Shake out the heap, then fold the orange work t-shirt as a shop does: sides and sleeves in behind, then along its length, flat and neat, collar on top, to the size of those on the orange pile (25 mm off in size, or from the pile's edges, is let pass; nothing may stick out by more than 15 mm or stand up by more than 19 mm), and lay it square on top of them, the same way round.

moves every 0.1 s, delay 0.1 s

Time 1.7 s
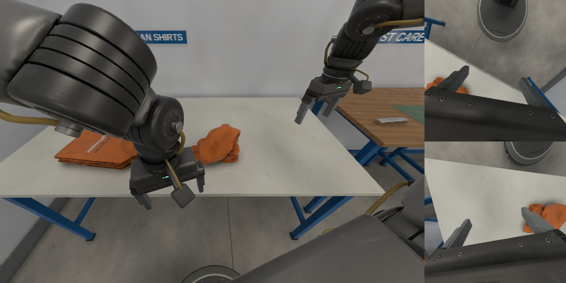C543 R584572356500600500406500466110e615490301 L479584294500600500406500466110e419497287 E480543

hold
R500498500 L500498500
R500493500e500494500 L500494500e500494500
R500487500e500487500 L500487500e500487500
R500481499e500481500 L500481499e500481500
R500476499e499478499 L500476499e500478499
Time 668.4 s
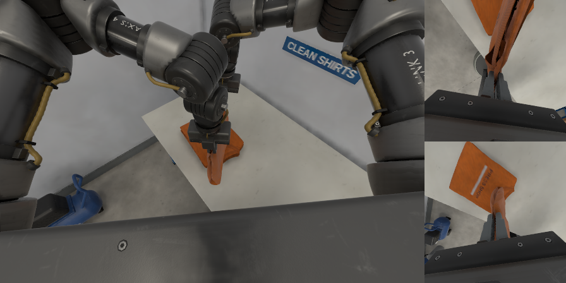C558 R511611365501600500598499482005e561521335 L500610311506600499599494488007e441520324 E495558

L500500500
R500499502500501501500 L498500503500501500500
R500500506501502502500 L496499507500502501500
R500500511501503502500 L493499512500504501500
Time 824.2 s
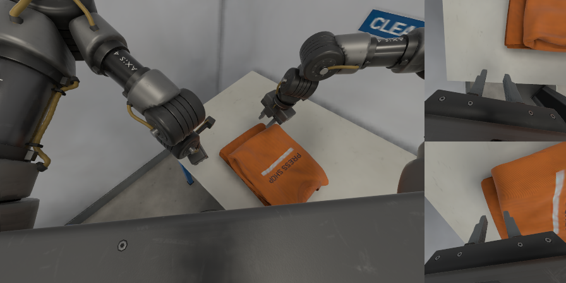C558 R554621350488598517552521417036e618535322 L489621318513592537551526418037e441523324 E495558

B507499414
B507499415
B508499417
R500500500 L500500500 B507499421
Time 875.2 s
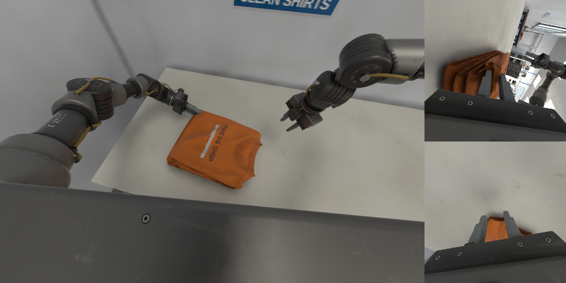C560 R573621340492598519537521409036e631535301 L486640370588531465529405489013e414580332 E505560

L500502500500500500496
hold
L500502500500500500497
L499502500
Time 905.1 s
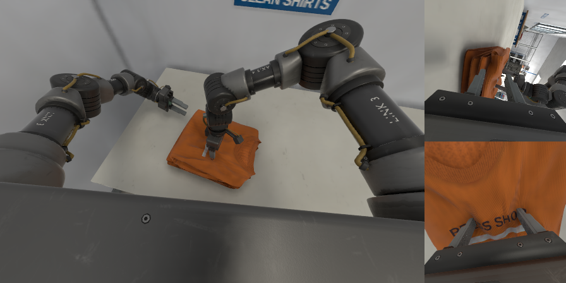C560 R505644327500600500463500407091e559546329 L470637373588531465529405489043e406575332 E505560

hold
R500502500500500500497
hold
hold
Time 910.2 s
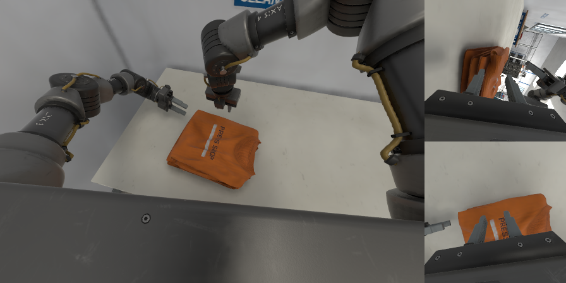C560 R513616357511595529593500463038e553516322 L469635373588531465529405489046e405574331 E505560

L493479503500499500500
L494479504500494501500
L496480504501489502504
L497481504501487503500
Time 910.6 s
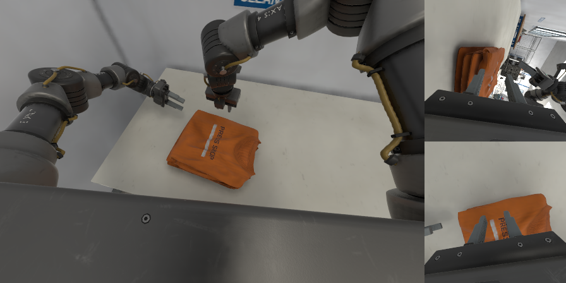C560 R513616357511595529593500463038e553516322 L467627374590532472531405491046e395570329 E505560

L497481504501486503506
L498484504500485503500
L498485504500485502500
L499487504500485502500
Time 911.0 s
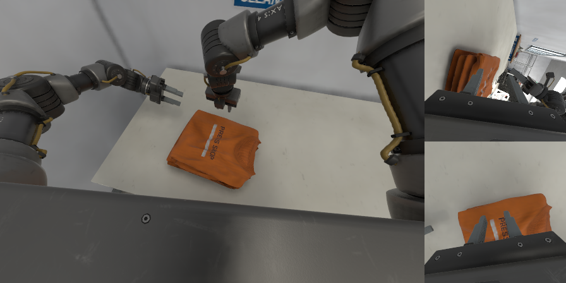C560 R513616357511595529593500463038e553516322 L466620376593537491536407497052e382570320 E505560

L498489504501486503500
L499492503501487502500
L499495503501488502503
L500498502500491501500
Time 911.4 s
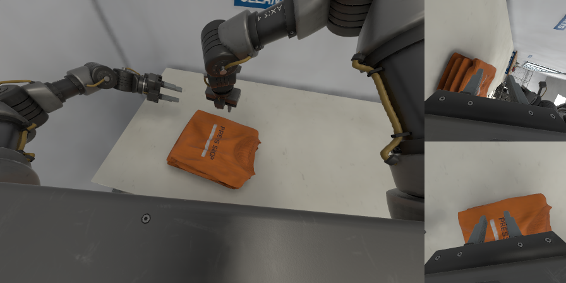C560 R513616357511595529593500463038e553516322 L466617377591540509540408504052e374572314 E505560

L500499502500494501500
L500500501
L500500500500499500500
hold
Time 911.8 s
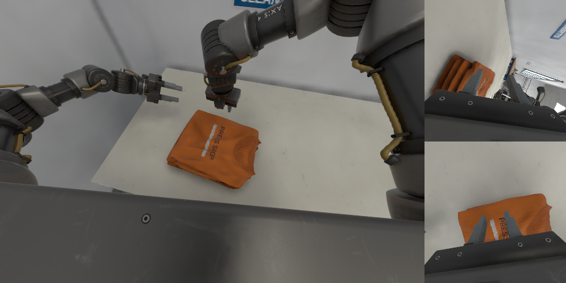C560 R513616357511595529593500463038e553516322 L465616378590541514540409506055e372572312 E505560

hold
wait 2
B498500500
B490500500
B479500500
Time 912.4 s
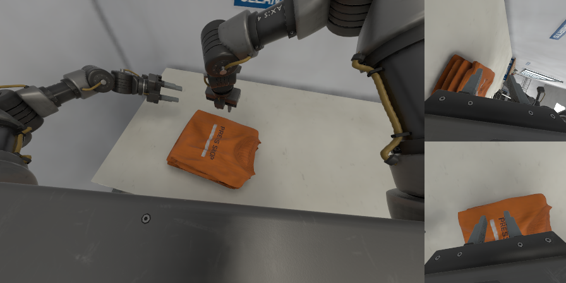C560 R513616357511595529593500463038e553516321 L465617378590540514540409506055e372572310 E505560

B468500500
B458500500
B449500501
L500498498 B442500501
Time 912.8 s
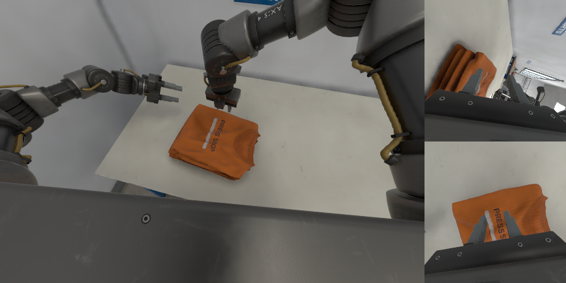C560 R513616357511595529593500463038e553516319 L465617378590540514540409506055e372572309 E505560

B436500501
B431500500
B430500500
B429500500
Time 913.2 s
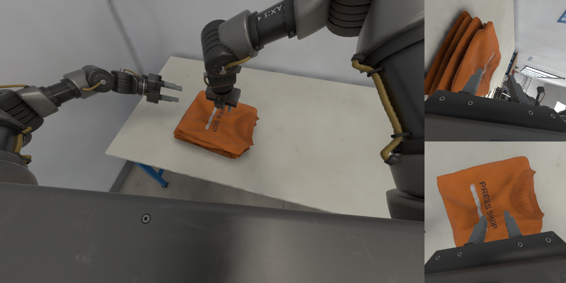C560 R513616357511595529593500463038e553516318 L465616378590540514540409506055e372572308 E505560

B430500501
B434500501
B440500500
B446500500
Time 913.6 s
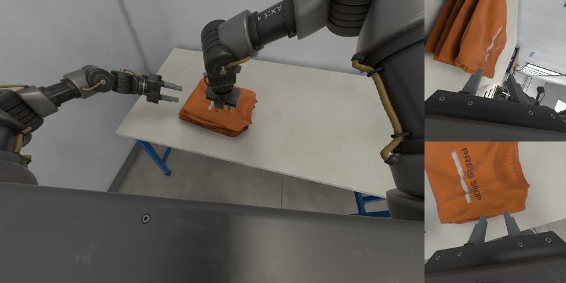C560 R513616358511595529593500463038e553516320 L465616378590540514540409506055e372572310 E505560

B454500500
B465500500
B475500500
B486500500
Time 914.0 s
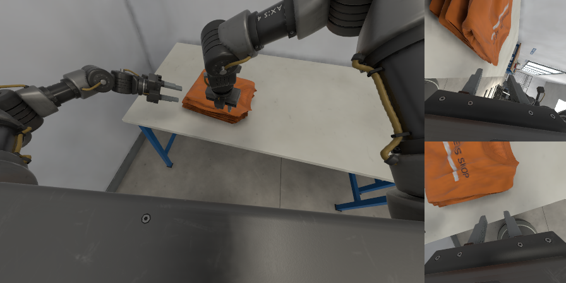C560 R513616358511595529593500463038e553516322 L465616378590540514540409506055e372572312 E505560

hold
hold
hold
hold
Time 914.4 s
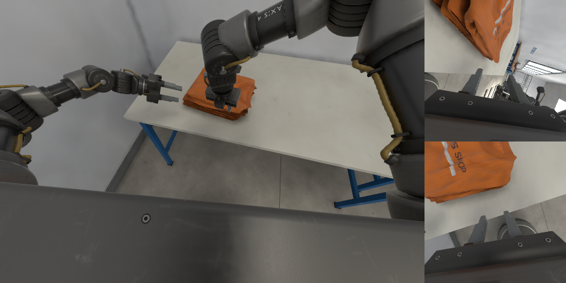C560 R513616357511595529593500463038e553516322 L465616378590540514540409506055e372572312 E505560

hold
R500500500500502501500 L501500499500499500500
R500501503500505502500 L502501501500497500504
R500503505501508504500 L503503502500495500500
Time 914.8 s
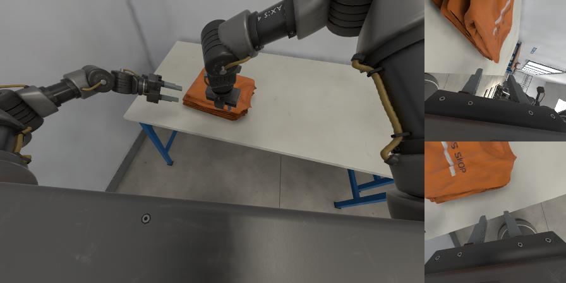C560 R513616358511595529592501462038e554516323 L466616378590540515540409506055e372573312 E505560

R500503506501511505500 L504503502501494499507
R501504507501513507500 L505504501501493499500
R501504508501515508500 L506504502501491499504
R501505509501516508500 L506504502500490499500
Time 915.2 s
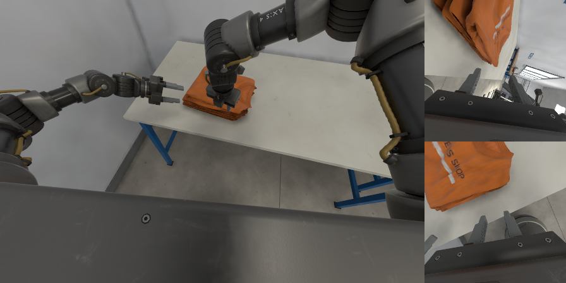C560 R513618360508596528585509447038e557520324 L467618379589540524538408509066e371576309 E505560

R500504509501516508500 L506504503501491499503
R499504509501515508500 L506504503501491499500
R500504509502515507500 L506504502501491499503
R500505509502516507500 L506504502501491499500
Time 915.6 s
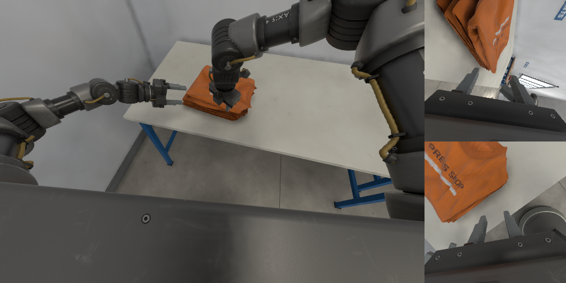C560 R512619364503596528569518430038e560524325 L470620380585538536536408513072e371579307 E505560

R500505509501516508503 L505504502501491499504
R500504509501516508500 L505504502500491499500
R501504509501516508500 L506505502500490499503
R500504509501515508500e506507502 L506504502501490499500
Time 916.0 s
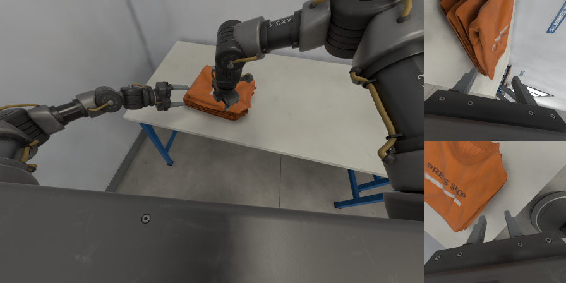C560 R512621368500596530549526417041e563528326 L472621381581537546533407517079e371583306 E505560

R500504509502515508500 L505504502501491499503
R500504509502516508500 L504504502501491499500
R500504509501516508500 L505505502501491499504
R500504510501516508500 L506504502501491499500
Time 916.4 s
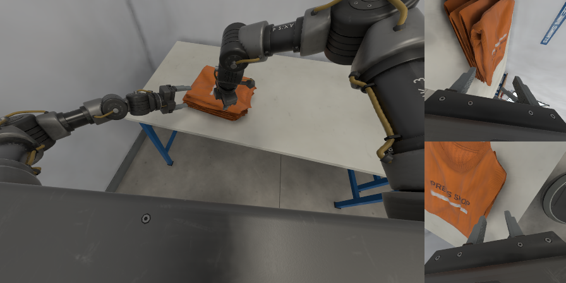C560 R512623372496595532526532409041e566532327 L474624382574535557529406520086e373588305 E505560

R501505510501515507500 L505504502501491499503
R500504510501516508500 L505504502501491499500
R500504509501516508503 L505505502501490499503
R500504509502515508500 L505504502501491499500
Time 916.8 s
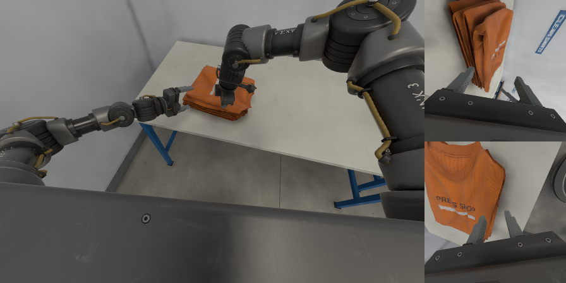C560 R512625376493594534501534406041e568536328 L476625383567533567525406523092e376593304 E505560

R501504509502515508500 L505504501500491499504
R501504509501516508500 L505503502501491499500
R500504509501516507500 L505504501501491499500
R500504509501514507500e502505500 L504504502501491499500
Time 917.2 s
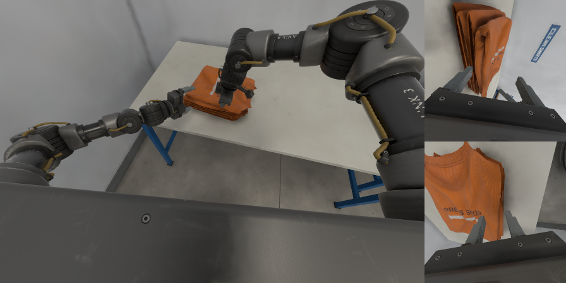C560 R513627380491592538476535409044e570541328 L478627384558532575520405525096e380599304 E505560

R500503508501512506500e502505500 L503504501500492499503
R501502506501509505500e503504500 L502503501500494499500
R500502503501506503500e501504500 L502502500
L501500500501498500500
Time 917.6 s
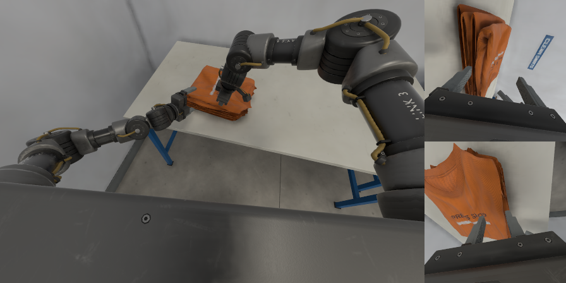C560 R513628383490591540459533415044e571542328 L479628384551531580517405527099e383603303 E505560

R500500501500501500500
R500499500500501500500
hold
hold
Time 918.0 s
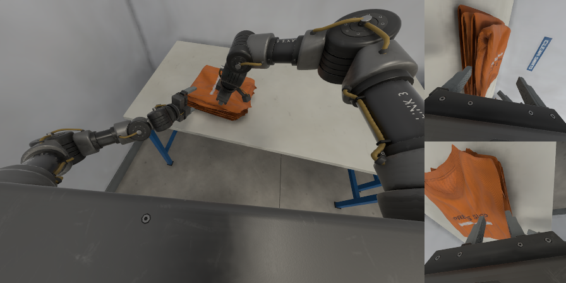C560 R513628383490591541457533416044e570542328 L479628384550531581516405526099e384603303 E505560

hold
R499501500
R497502501502500499500 L500500500
R495503501503500498500
R494504501504501498500
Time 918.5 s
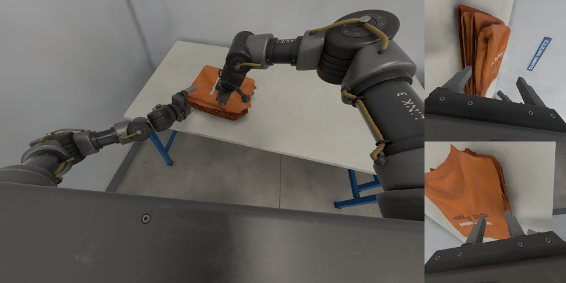C560 R512628383491590543457535417044e569543329 L479628384550531581516405526099e384603303 E505560

R493505502504501498500
R493506502505501497500
R493505502505501497500
R494506502505502497500
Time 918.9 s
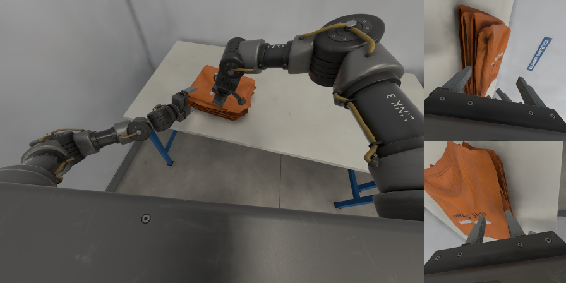C560 R509631384495588548458541419044e564545329 L479628384550531581516405526099e384603303 E505560

R494506502505502497500
R495506502505501496500
R496505502505501496500
R497505502505502497497
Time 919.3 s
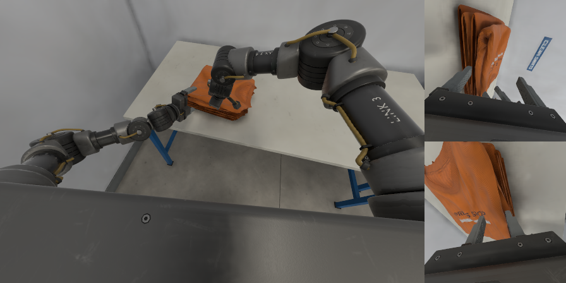C560 R507633385500584554458549423044e558547328 L479628384550531581516405526099e384603303 E505560

R498505502505502497500
R500505501505501497497
R500506501
R501508501
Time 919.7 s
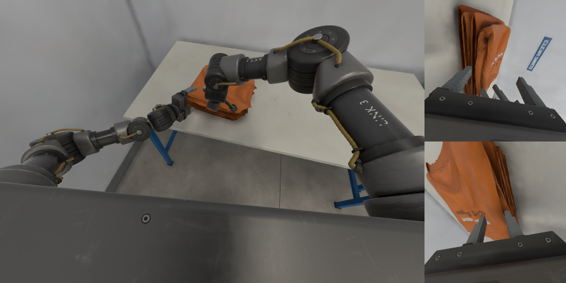C560 R506635386504580559459556428041e555549328 L479628384550531581516405526099e384603303 E505560

R501508501
R501507501
R501505502
R501504503
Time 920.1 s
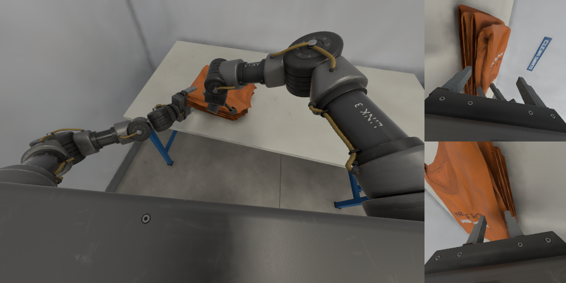C560 R507638386504580559459556428041e554552328 L479628384550531581516405526099e384603303 E505560

R501503503
R501501503
R502500503
R502500504
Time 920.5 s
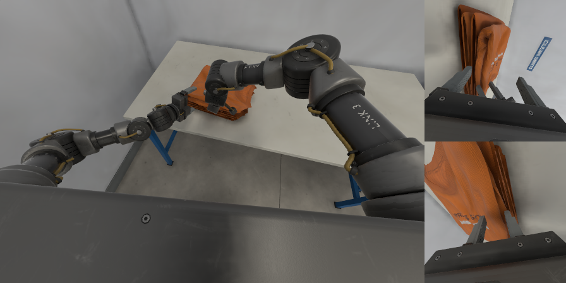C560 R507639387504580559459556428041e554552328 L479628384550531581516405526099e384603303 E505560

R502500505
R502500505
hold
R501500502
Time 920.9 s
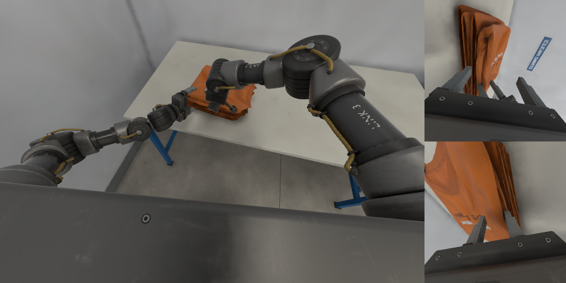C560 R508639389504580559459556428041e555553328 L479628384550531581516405526099e384603303 E505560

hold
hold
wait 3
R501500500500500500496
R500501500501501499492
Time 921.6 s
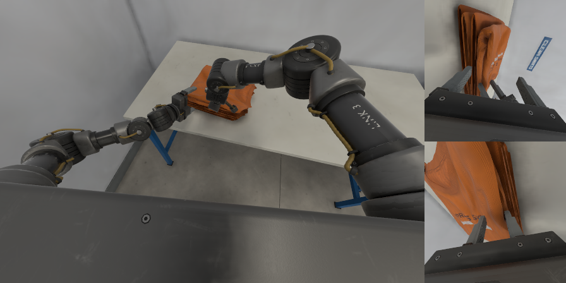C560 R508639390504580559459556428041e555553328 L479628384550531581516405526099e384603303 E505560

hold
R499501500500500500497
hold
R501501500500500500496
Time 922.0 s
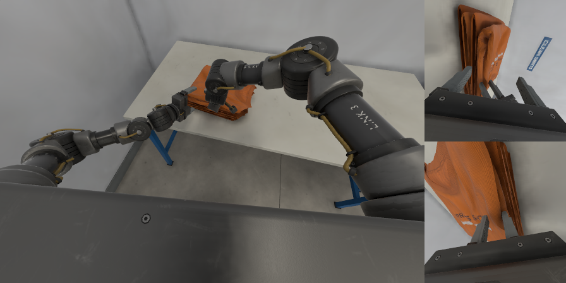C560 R508640390505580560459556428030e554553328 L479628384550531581516405526099e384603303 E505560

hold
R500502499500500500497
hold
R499501499500500500496
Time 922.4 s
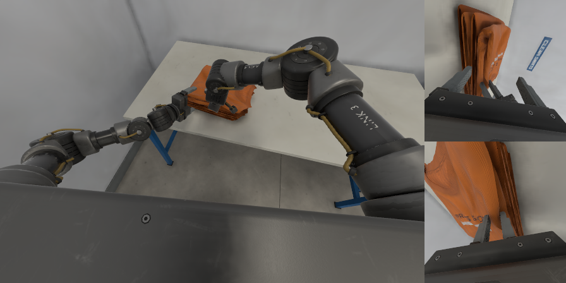C560 R508640390505580560459556428023e554554328 L479628384550531581516405526099e384603303 E505560

hold
R499501499500500500497
hold
R499501499500500500496
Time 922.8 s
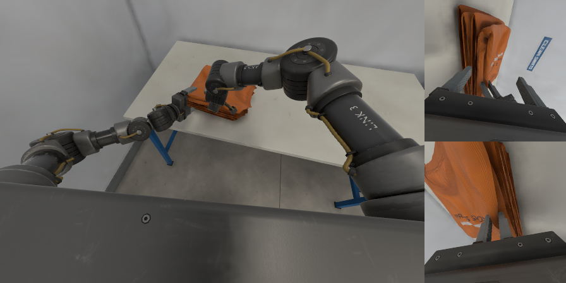C560 R507641389505580560459556428016e553554328 L479628384550531581516405526099e384603303 E505560

R500501498
R500501498500500500497
R499501498
R499501499500500500497
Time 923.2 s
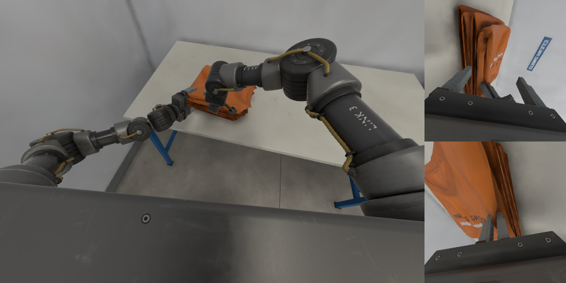C560 R507641389505580560459556428009e553554328 L479628384550531581516405526099e384603303 E505560

R499501498
hold
R499500498
R499500498
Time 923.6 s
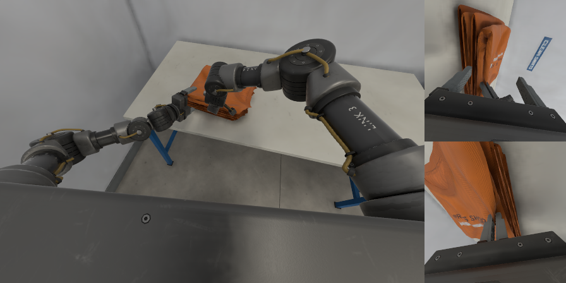C560 R507641388505580560459556428005e553554328 L479628384550531581516405526099e384603303 E505560

R499500498500500500490
hold
hold
hold
hold
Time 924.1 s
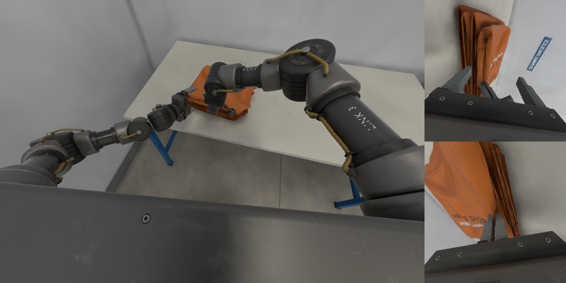C560 R507641388505580560459556428004e553554328 L479628384550531581516405526099e384603303 E505560

hold
R500499500
R500498500
R500495500
R500493500e499493500
R500492501e498491500
